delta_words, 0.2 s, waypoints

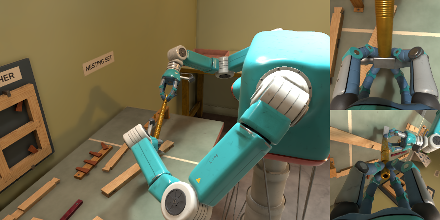R -11 448 998, -26 68 -69, -71 -61 -34, 8, tips 0 -10 122, 11 0 122, 0 11 122, -10 0 122. L -71 601 839, 16 72 68, 86 -44 27, 28, tips 0 21 122, 21 0 121, 0 -21 121, -21 0 121. Base. Camera 1482, -2 45 89, 100 4 0

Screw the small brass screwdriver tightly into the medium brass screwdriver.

R right 0 tipnear 6 cw 16 tipright 16 close 8t500520486i473499480m500471479r526499481 L up 2 tipaway 0 close 15t502473483i461508467m510530480r531510478 B500500500
